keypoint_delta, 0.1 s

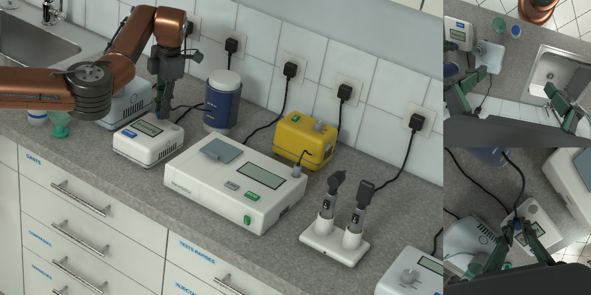R -39 1052 1727, -2 100 7, 48 7 -88, 18. L -349 779 1908, 0 100 0, -82 0 57, 138. Camera 1160, 6 56 83, 99 -12 0

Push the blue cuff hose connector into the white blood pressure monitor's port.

R486497474544493519530492553 L500500500500500500500500500
